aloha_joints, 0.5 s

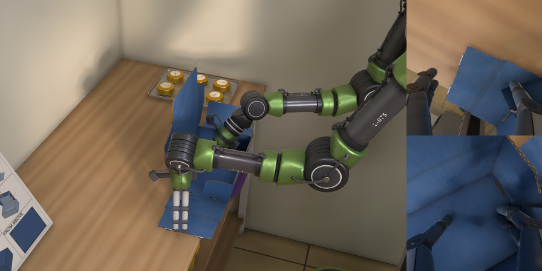R joints -24 8 81 15 -48 121, 586 -26 22, 37 -20 -91, -38 -92 5, 79, tips 0 -48 146, 12 48 147, -12 48 146. L joints 7 20 73 30 -85 102, 596 252 38, -3 15 -99, 34 -93 -15, 126, tips 0 74 145, 12 -73 146, -12 -73 147. Torso joints 690. Base. Camera 234 1300 1094, 23 -78 -59, -95 -30 4
[0.124, 0.341, 1.273, 0.526, -1.477, 1.778, 1.00, 0.000, 0.074, 0.145, 0.012, -0.073, 0.146, -0.012, -0.073, 0.147, -0.411, 0.144, 1.421, 0.263, -0.844, 2.104, 0.62, 0.000, -0.048, 0.146, 0.012, 0.048, 0.147, -0.012, 0.048, 0.146, 0.690, 0.000, 0.000, 0.000]

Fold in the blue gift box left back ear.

[-0.002, 0.071, 1.531, 0.630, -1.136, 1.419, 1.00, 0.000, 0.074, 0.145, 0.012, -0.074, 0.146, -0.012, -0.073, 0.147, -0.410, 0.154, 1.365, 0.267, -0.813, 2.093, 0.66, 0.000, -0.055, 0.146, 0.012, 0.048, 0.147, -0.012, 0.042, 0.148, 0.689, 0.000, 0.000, 0.000]
